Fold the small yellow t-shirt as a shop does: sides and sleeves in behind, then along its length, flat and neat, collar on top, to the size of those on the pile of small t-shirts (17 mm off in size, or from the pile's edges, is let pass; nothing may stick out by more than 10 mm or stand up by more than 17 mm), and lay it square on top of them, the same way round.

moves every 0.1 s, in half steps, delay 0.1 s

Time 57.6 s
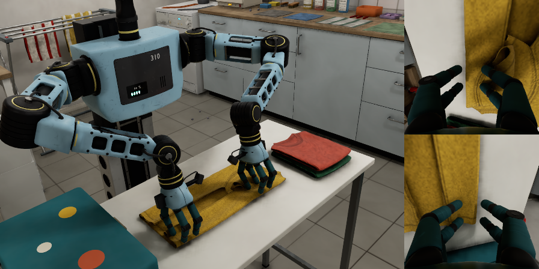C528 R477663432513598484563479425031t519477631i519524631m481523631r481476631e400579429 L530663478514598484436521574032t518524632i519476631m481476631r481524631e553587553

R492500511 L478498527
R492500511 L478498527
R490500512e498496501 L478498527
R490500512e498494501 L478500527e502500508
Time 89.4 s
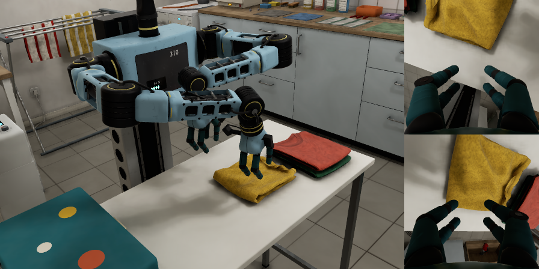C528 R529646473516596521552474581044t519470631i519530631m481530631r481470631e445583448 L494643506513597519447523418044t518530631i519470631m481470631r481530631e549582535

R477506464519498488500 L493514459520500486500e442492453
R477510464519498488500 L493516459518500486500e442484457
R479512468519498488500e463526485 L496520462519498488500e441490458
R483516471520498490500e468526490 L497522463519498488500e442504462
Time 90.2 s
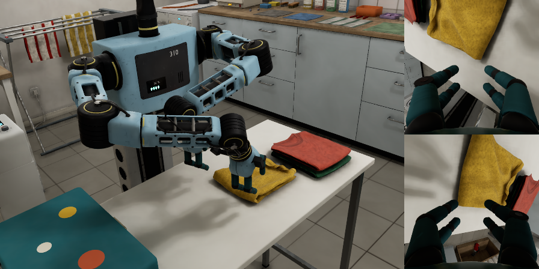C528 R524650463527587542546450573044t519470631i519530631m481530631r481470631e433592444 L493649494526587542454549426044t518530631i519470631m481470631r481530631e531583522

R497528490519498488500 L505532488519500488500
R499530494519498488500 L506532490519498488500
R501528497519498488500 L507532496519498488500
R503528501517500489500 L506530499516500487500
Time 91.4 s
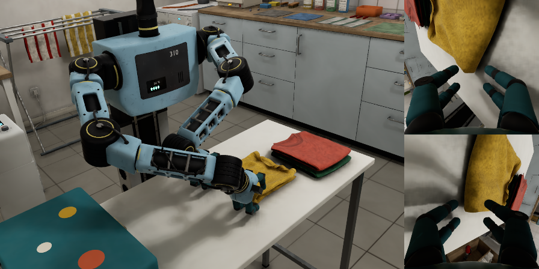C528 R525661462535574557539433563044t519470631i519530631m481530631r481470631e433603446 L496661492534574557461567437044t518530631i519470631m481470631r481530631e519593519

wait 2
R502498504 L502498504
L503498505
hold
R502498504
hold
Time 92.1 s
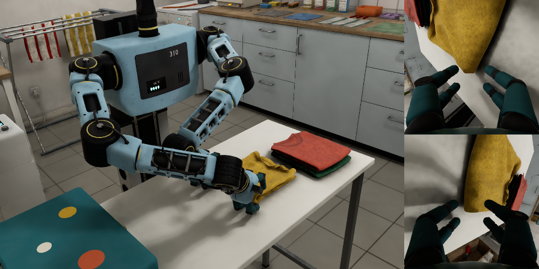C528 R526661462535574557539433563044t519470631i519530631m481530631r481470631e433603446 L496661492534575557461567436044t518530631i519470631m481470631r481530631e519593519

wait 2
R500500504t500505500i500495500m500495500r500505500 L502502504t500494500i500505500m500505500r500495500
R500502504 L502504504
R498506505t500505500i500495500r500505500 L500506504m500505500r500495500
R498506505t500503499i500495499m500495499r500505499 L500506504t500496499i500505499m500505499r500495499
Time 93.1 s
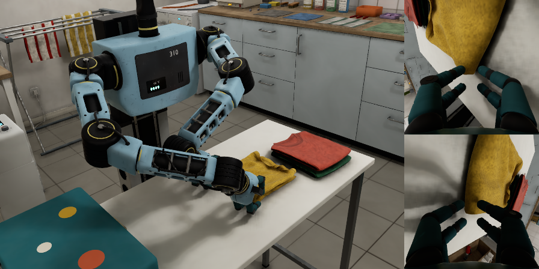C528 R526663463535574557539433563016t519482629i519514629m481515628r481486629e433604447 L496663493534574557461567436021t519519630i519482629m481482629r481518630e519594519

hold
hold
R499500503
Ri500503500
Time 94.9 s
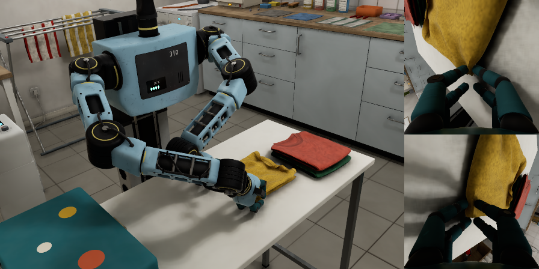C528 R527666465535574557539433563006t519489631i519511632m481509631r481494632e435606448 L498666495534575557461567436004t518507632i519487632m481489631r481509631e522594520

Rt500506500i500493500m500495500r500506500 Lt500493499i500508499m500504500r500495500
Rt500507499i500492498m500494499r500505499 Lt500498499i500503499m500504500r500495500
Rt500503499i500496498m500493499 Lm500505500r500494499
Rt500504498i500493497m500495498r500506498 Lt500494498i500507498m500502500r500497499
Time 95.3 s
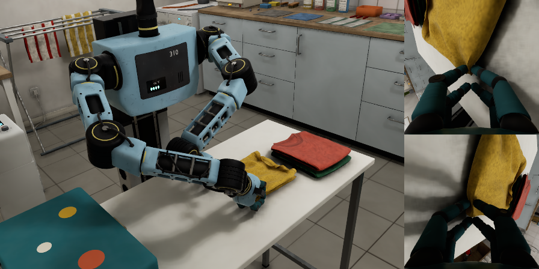C528 R527666465535574557539433563004t519490632i519511633m481508633r481495633e435606448 L498666495535575557461567436004t518507632i519487633m481492632r481505632e522595520

Rt499516491i500474486m500477487r500524486 Lt500482491i500525487m500519489r500480488
Rt499528483i500459471m500462471r500539469 Lt500471482i500540473m500535474r500465473
Rt499534476i500452457m500455458r500546455 Lt500465473i500549458m500543461r500458459
Lm500541462
hold
R499498503e504490498 L499498503r500459461
R499492503498500501500e505488497 L499492503498500501500
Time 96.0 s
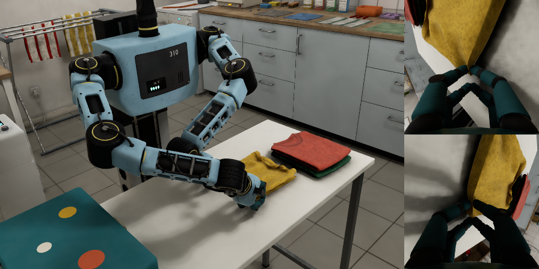C528 R527665465535574557539433563000t519492631i519508632m481506632r481497632e435606448 L498666495534575557461567436000t518505632i519488632m481494630r481503631e522595520

R499484503495500503500 L500484504495500503500
R500478504493500504500 L502478504493500504500
R502474504491500505500 L503474505493500504500
R502474504491500505500 L502472504491500505500
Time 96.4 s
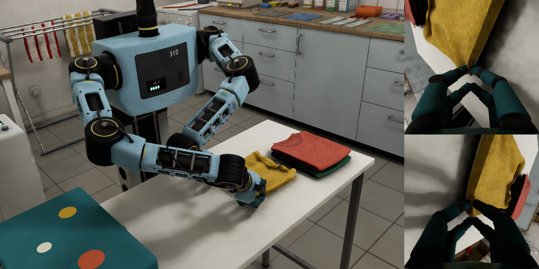C528 R527662465534577554540436566000t519492631i519508632m481506632r481497632e435603447 L498662495533577554460564434000t518505632i519488632m481494630r481503631e524592520

R502472504492500506500 L502472504491500505500
R501470506490500507500 L502470504492500506500
R503468505490500507500 L503468505490500507500
R503464505488500506500 L504466507490500507500i500547459
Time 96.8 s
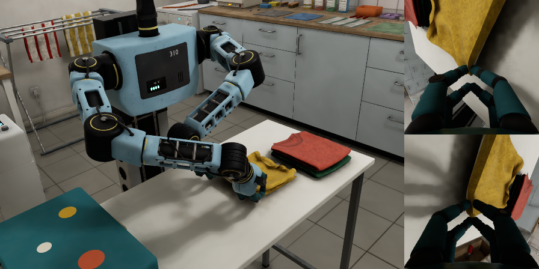C528 R527658465531581551542441569000t519492631i519508632m481506632r481497632e436599446 L498658495531580551458559432000t518505632i519488632m481494630r481503631e529588521

R504464507488500506500 L505466506488498508500e530462511
R504462507486500507500e509480500 L506464508488498508500e530456514
R506462508487500509500e519464502 L506462508487500509500e531452516
R507462510485500510500 L507460510487500509500
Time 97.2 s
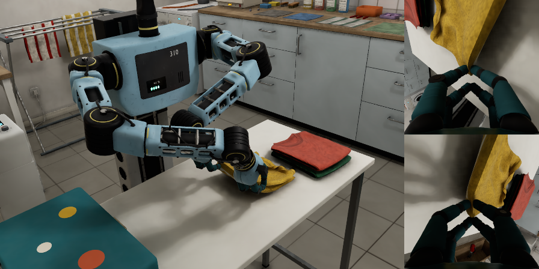C528 R528653466528585544544447573000t519492631i519508632m481506632r481497632e437594446 L499653496527585545456552427000t518505632i519488632m481494630r481503631e534582524

R508460512485500510500 L507460510485500510500
R509458513485498510500 L508458512485500510500
R510456511485500510500 L508458512485500510500
R510456511485500510500 L511456512484500508500
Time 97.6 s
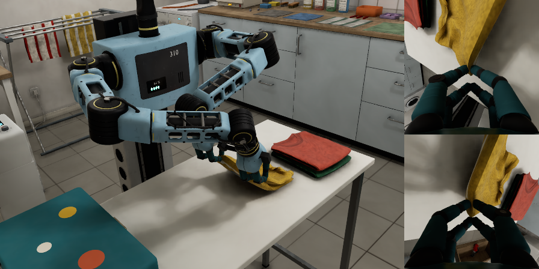C528 R530646467523590537547456577000t519492631i519508632m481506632r481497632e441588447 L500646497522590537453543423000t518505632i519488632m481494630r481503631e540576528

R511456512483500511500 L511458512485498510500
R511456512483500511500 L512456514485500510500
R512456514483500511500 L512456514485500510500
R513456516485500510500 L514456513485500510500
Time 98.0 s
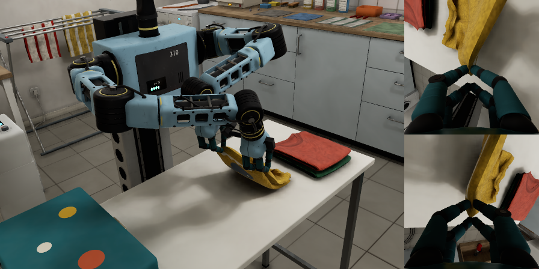C528 R531639469518594529549466580000t519492631i519508632m481506632r481497632e445582449 L502639499517594528451533420000t518505632i519488632m481494630r481503631e547572534

R513456516484500508500 L514456515487500509500i500547460
R514456515486500507500 L514456515487500509500
R514460515486500507500 L513460516488500506500
R508472512 L508474512
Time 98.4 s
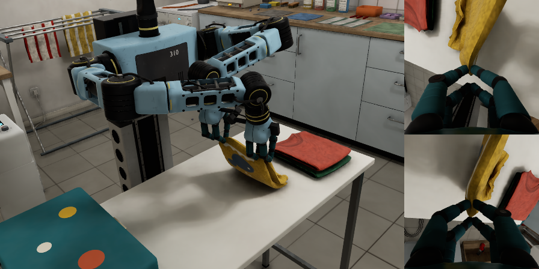C528 R534633471513597521551475583000t519492631i519508632m481506632r481497632e450577452 L504632501513597521449524417000t518505632i519489632m481494630r481503631e553568541

L504486507
R499494503
Re506494504
hold
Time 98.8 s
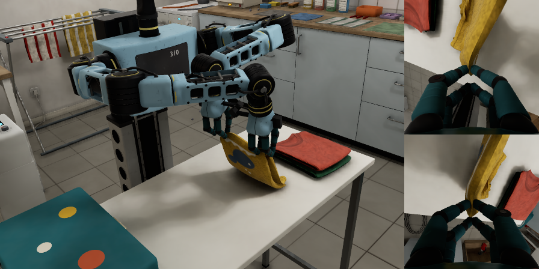C528 R534631471512597519551478583000t519492631i519508632m481506632r481497632e451575453 L505631501512597519449523417000t518505632i519489632m481494630r481503631e554567542

hold
hold
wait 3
R496500500 L497500499
hold
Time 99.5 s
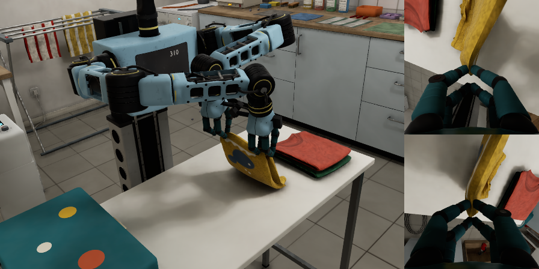C528 R534631471512597519551478583000t519492631i519508632m481506632r481497632e451575453 L505631501512597519449523417000t518505632i519489632m481494630r481503631e554567542

hold
R498498501
hold
hold
R503492505498500501500 L501492506496500502500
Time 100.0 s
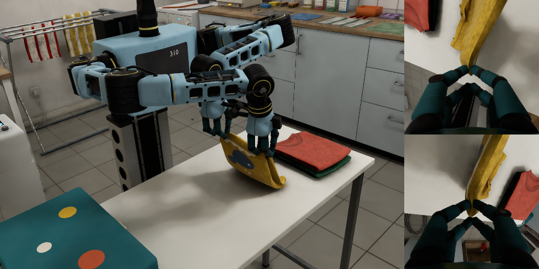C528 R534631471512597519551478583000t519492631i519508632m481506632r481497632e451575453 L505631501512597519449523417000t518505632i519489632m481494630r481503631e553567542

R504484507496500502500 L505484509495500503500
R508478512493500504500 L508476512493500504500
R511474512493500504500 L511474512494500505500
R511472512492500506500 L511472512494500505500
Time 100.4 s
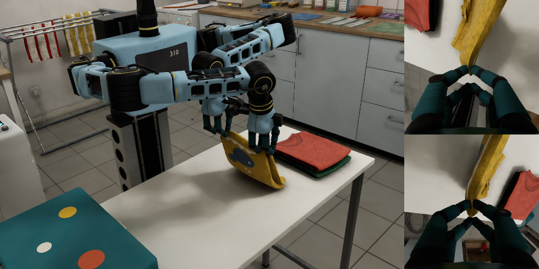C528 R535629472511598517551480584000t519492631i519508632m481506632r481497632e453573455 L506629502511598517449520416000t518505632i519489632m481494630r481503631e556566545

R511470512492500506500 L511470512494500505500
R512468514491500505500 L512470514493500504500
R512466514491500505500 L512468514493500504500
R512466514491500505500 L514466515491500505500
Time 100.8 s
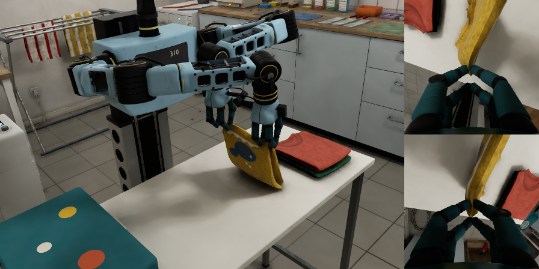C528 R537624474508599513552485584000t519492631i519508632m481506632r481497632e457570459 L508624504508599513448515416000t518505632i519489632m481494630r481503631e559565550

R513464516491500505500 L514464515491500505500
R513462516491500505500 L515462517491500505500
R513460516491502505500 L515460517492502506500
R513460516491504505500 L514460520494504505500
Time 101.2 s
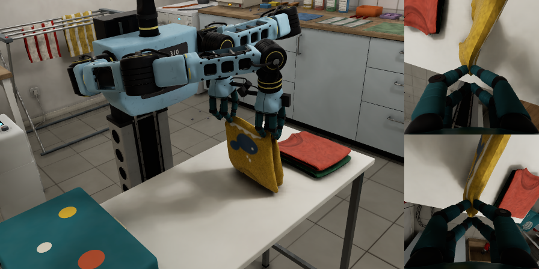C528 R539618476505600508552491585000t519492631i519508632m481506632r481497632e461567464 L510618506505600508448509415000t518505632i519489632m481494630r481503631e562564557

R510460515491506505500 L514460520494504505500
R508462516493506504500 L515462521493506504500
R505464515493508504500 L516464523495508503500
R501466515495512503500e515478529 L516466528495514503500
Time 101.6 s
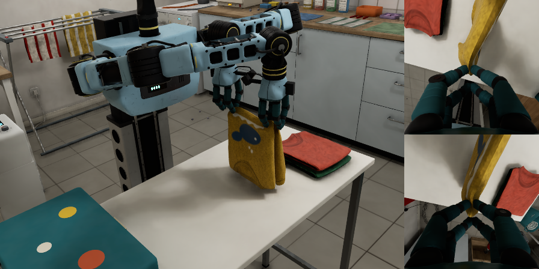C528 R542612478502600503555496583000t519492631i519508632m481506632r481497632e464565469 L513612509502600503445504416000t519505632i519489632m481494630r481503631e564563564

R496468513495518503500 L516468532496518502500
R489468514496524502500 L515470535496522502500
R485472514496526502500 L515472539498526501500
R480478514497530504500 L515478539499530503500
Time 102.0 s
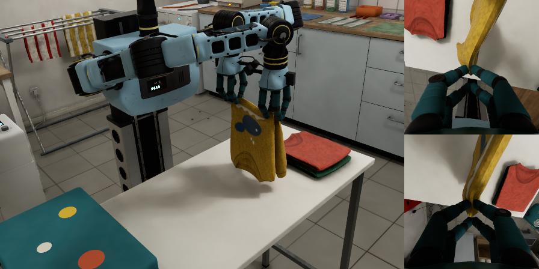C528 R541607481501600501563499577000t519492631i519508632m481506632r481497632e465561472 L516607514501600500437501422000t519505632i519489632m481494630r481503631e566563571

R476484514497530504500 L515484539499532503500
R473488514499532503500 L516488537499532503500e508506547
R471492515499534503500 L516492537499534503500e508510547
R467494515499536503500 L515494535499536503500
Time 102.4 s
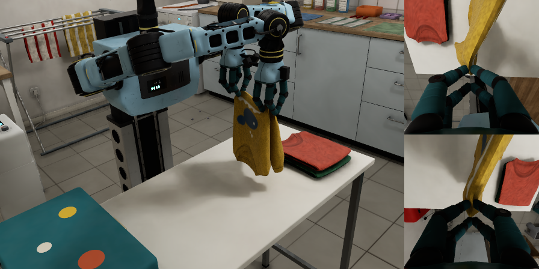C528 R538604483500600499576501565000t519492631i519508632m481506632r481497632e463559470 L519604520499600499424499435000t519505632i519489632m481494630r481503631e568564579

R465494515497538504500 L515494535499538503500
R462494517497540504500 L517494534499538503500
R460494518497540504500e478482489 L519496533499540503500
R458496519499542503500e478480489 L518496531499540503500
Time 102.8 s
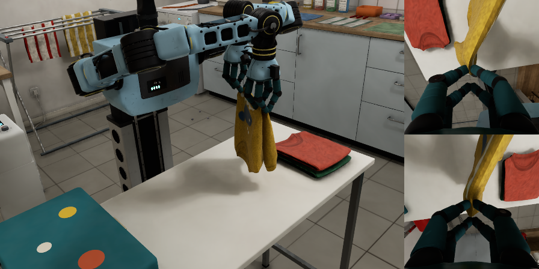C528 R533603485498600498588503548000t518492631i519508632m481506632r481497632e459556468 L522604526497600499412497452000t519505632i519489632m481494630r481503631e569567586

R456496520500542504500 L518496531499542503500
R455496523500542504500 L517496529499542503500
R456498524500542504500 L518498527499542503500
R457498526500540504500 L516498523499542503500
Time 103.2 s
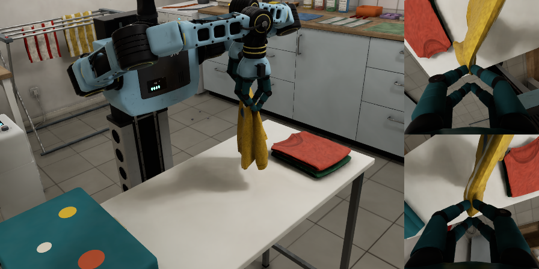C528 R526603489496600498597504526000t518492631i519508632m481506632r481497632e455553466 L526603531495600499404495474000t519505632i519489632m481494630r481503631e569570593

R457498526500540504500 L518498522500540504500
R458498528501540506500 L516500519502540504500
R459498530501540506500 L515500517502538504500
R460500532501538506500 L513500516502538504500
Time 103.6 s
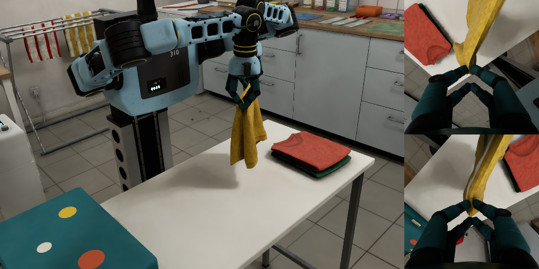C528 R520603493493600499600507503000t518492631i519508632m481506632r481497632e452551464 L529603534492600500400492497000t519505632i519489632m481494630r481503631e569573598

R460500532500536504500e487482500 L513498516502536504500
R463500532500536504500 L512498514499536503500
R463498532500536504500t501533477 L511498512499536503500
R465498533502536504500 L512500510501534502500
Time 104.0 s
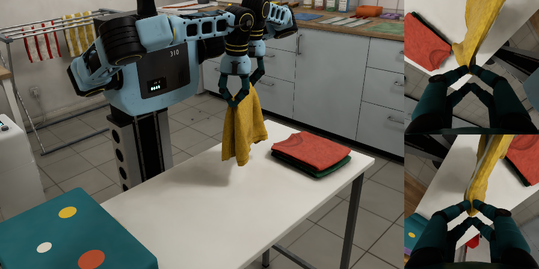C528 R514603499491600501598509482000t518492631i519508632m481506632r481497632e450548464 L531603537490600502402490518000t520505632i519489632m481494630r481503631e568574600

R467498532502534504500 L511500508502534504500
R467500532502532504500 L508500507502532504500
R467500532502532504500 L505498506502532504500e498496505
R469500532502530504500 L505498506501532502500e499498503
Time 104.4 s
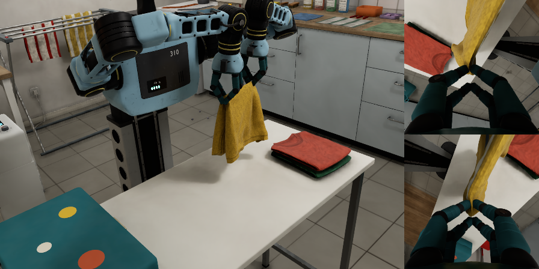C528 R509603504490599504593511464000t518492631i519508632m481506632r481497632e448546464 L533603538489599504407488536000t520505632i519489632m481494630r481503631e568575601

R472500532502530504500 L505498504501530502500
R473500532502528504500e492486506 L504500503501528502500
R473500532504528503500e492486506 L504500503502528504500
R475500531504526503500e491486505 L503500501502526504500
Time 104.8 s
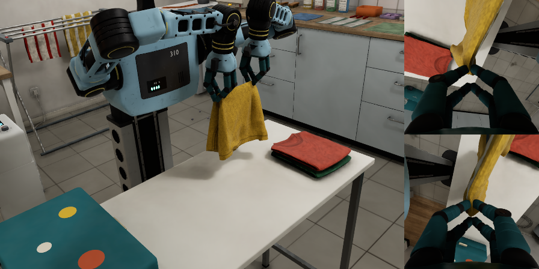C528 R505603509489599506585513449000t518492631i519508632m481506632r481497632e446544465 L534603539488599507415486551000t520505632i519489632m481494630r481503631e568575601

R477500530504526503500 L501500502504526503500
R478500527502524504500 L500500500503524501500
R480502526502522504500 L500500500503522501500
R481500525502522504500 L498500501501522502500
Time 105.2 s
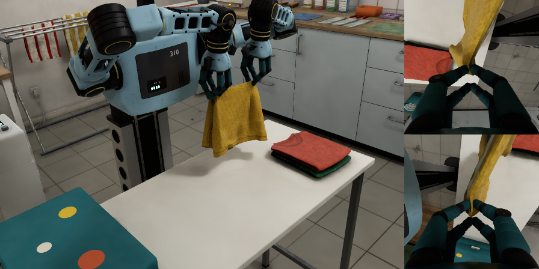C528 R501603514488599509577515437000t518492631i519508632m481506632r481497632e445542465 L535604539488599510423484562000t520505632i519489632m481494630r481503631e568575600

R481500525504520503500 L498500501501520502500
R482500522503520501500 L498500501501518502500
R483500520503516501500 L497500499501516502500
R487500514 L497500499500512500500
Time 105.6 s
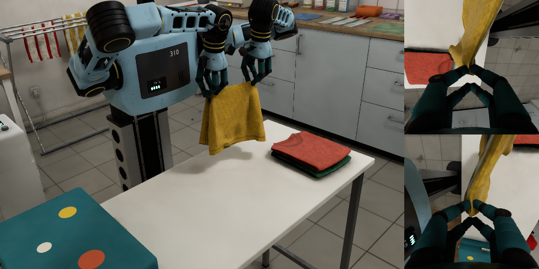C528 R499604518488599512569517429000t518492631i519508632m481506632r481497632e444541466 L535604539488599512431483570000t520505632i519489632m481494630r481503631e569576599

R493500508500506500500
hold
R496500502500502500500
hold
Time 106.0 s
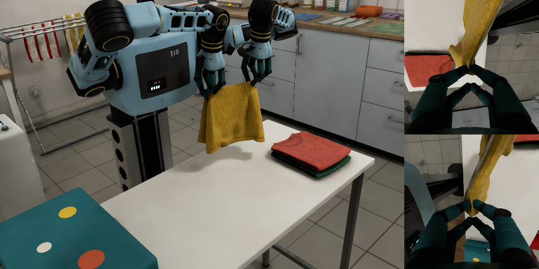C528 R498604519489599512566517427000t518492631i519508632m481506632r481497632e444541466 L535604539488599512434483573000t520505632i519489632m481494630r481503631e569576599

hold
hold
hold
hold
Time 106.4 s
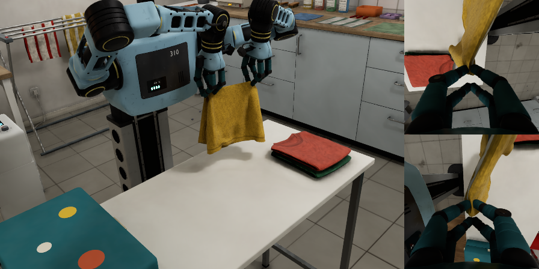C528 R498604519488599513566517427000t518492631i519508632m481506632r481497632e444541466 L535604539488599512434483573000t520505632i519489632m481494630r481503631e569576599

hold
hold
hold
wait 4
B502503505
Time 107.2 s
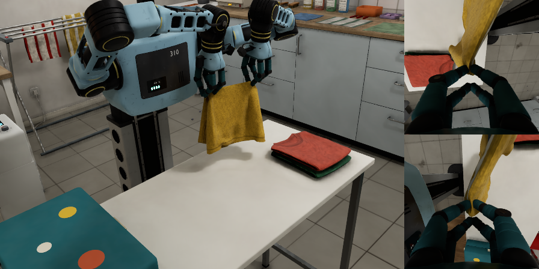C528 R498604519488599513566517427000t518492631i519508632m481506632r481497632e444541466 L535604539488599512434483573000t520505632i519489632m481494630r481503631e569576599

B508512519
B515524538
B521533553
B525539562
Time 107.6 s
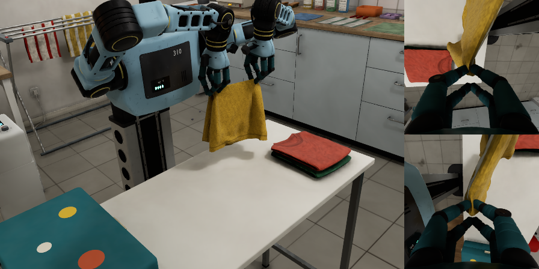C528 R507604524488599512571517432000t518492631i519508632m481506632r481497632e464541468 L543603546488599512429483568000t520505632i519489632m481494630r481503631e574576612

B526541564
L495496503500500500500 B523537559
B518529547
B512519530
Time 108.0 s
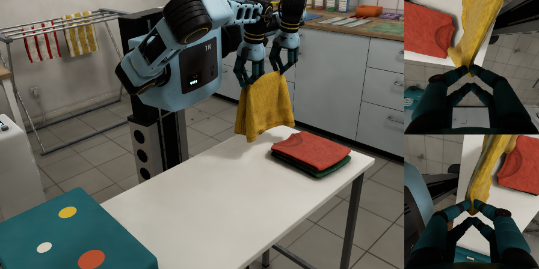C528 R534604540485598509582517445000t518492631i519508632m481506632r481497632e496541475 L565604568485598509418483554000t520505632i519489632m481494630r481503631e582576636

L488496495
hold
hold
hold
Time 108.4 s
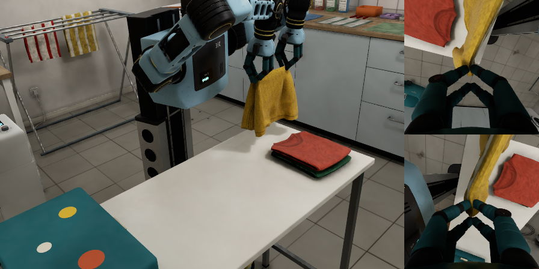C528 R537604543486599509584517448000t518492631i519508632m481506632r481497632e500541476 L567604572485599509416483552000t520505632i519489632m481494630r481503631e583576638

hold
hold
hold
hold
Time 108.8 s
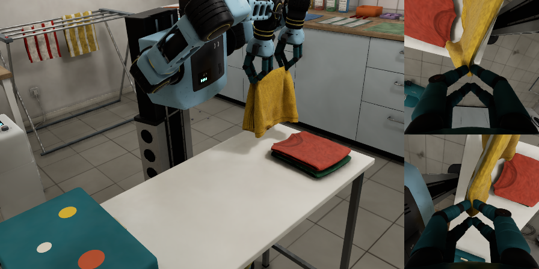C528 R537604543485599509584517448000t518492631i519508632m481506632r481497632e501541477 L568604573485598509416483552000t520505632i519489632m481494630r481503631e583576639

hold
hold
R498500501
hold
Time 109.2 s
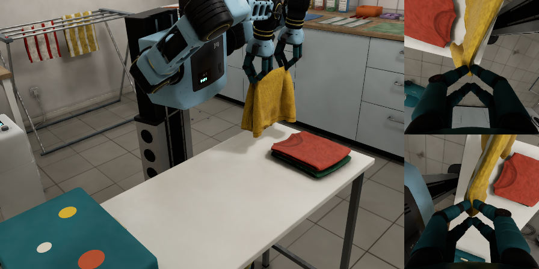C528 R537604543485599509584517448000t518492631i519508632m481506632r481497632e501541477 L567604572485599509416483552000t520505632i519489632m481494630r481503631e583576639

hold
hold
hold
hold
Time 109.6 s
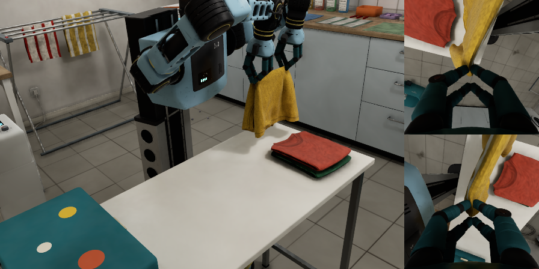C528 R537604543485599509584517448000t518492631i519508632m481506632r481497632e501541477 L567604572485599509416483552000t520505632i519489632m481494630r481503631e583576639

hold
hold
hold
hold
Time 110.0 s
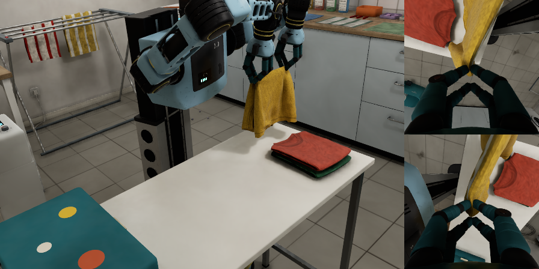C528 R537604543485599509584517448000t518492631i519508632m481506632r481497632e501541477 L567604573485599509416483552000t520505632i519489632m481494630r481503631e583576639

hold
hold
hold
hold
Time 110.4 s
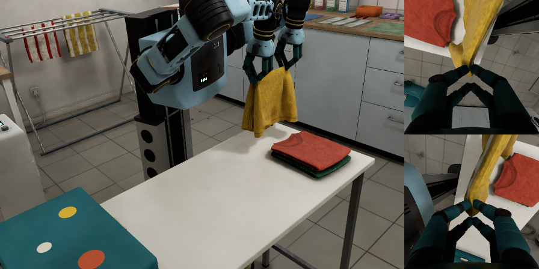C528 R537604543485599509584517448000t518492631i519508632m481506632r481497632e501541477 L567604572485599509416483552000t520505632i519489632m481494630r481503631e583576639

hold
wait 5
R497504499 L497504499
R496510497 L497510499
R496516497 L496516497
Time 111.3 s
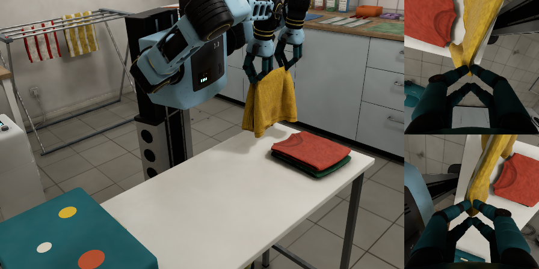C528 R537604543485599509584517448000t518492631i519508632m481506632r481497632e501541476 L567604572485599509416483552000t520505632i519489632m481494630r481503631e583576639

R496518497 L498518496
R496522497 L498520496
R495524496 L498522496
R497526495 L499524494500502500500
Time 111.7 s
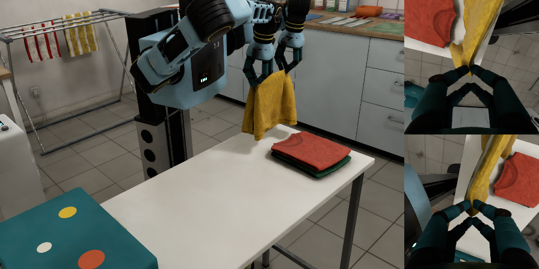C528 R537607543485599509584517448000t518492631i519508632m481506632r481497632e501542476 L567608572485598509416483551000t520505632i519489632m481494630r481503631e583577639

R499526494 L499526494
R501526493 L500526491
R500528491500502500500 L500528491
R501528488501502502500 L503528489
